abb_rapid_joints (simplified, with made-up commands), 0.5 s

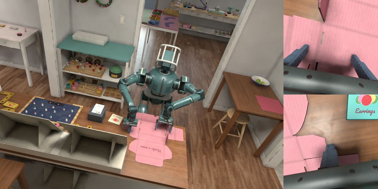R joints 104 26 -110 59 -76 76 -151, 634 -214 14, 18 1 -98, 2 -100 -1, 0. L joints 113 17 -116 86 -81 67 -115, 547 59 17, 28 0 -96, -1 -100 0, 110. Torso joints 242. Base. Camera 1759 -165 1233, -80 0 -59, -12 98 16
T_ROB_R: MoveAbsJ [103.7,26.0,-110.3,58.6,-76.5,75.6,-150.7], v10, fine, tool0;
T_ROB_R: g_MoveTo 0.0;
T_ROB_L: MoveAbsJ [113.1,17.4,-115.8,86.1,-81.1,66.6,-115.2], v10, fine, tool0;
T_ROB_L: g_MoveTo 110.0;
Set_torso [242.4];
Set_base [0.0,0.0,0.0];

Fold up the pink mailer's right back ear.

T_ROB_R: MoveAbsJ [100.9,35.7,-103.1,64.2,-69.4,67.3,-147.9], v80, fine, tool0;
T_ROB_L: MoveAbsJ [111.7,17.4,-116.2,85.9,-81.1,65.5,-115.5], v20, fine, tool0;
Set_torso [241.5];
Set_base [0.0,0.1,0.0];
